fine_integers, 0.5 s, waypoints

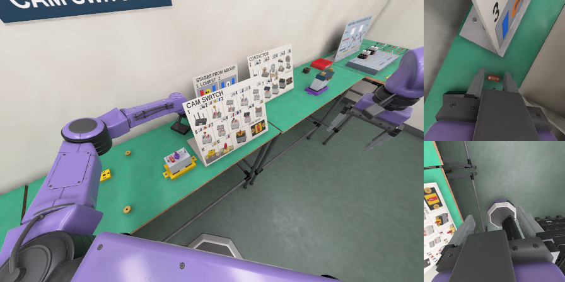R 480 -360 258, 0 0 -100, -64 -76 0, 94. L 698 203 27, 38 -21 -90, -48 -88 0, 43. Base. Camera 126 12 586, 63 10 -77, 16 -99 0
48038,-36016,25778,29508,-10776,26,9400,69804,20327,2749,28686,-7286,6605,4260,0,0,0

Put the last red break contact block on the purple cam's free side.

48019,-36017,25788,29510,-10777,28,9400,69780,20313,2242,28649,-7369,6622,260,2,-1,-5
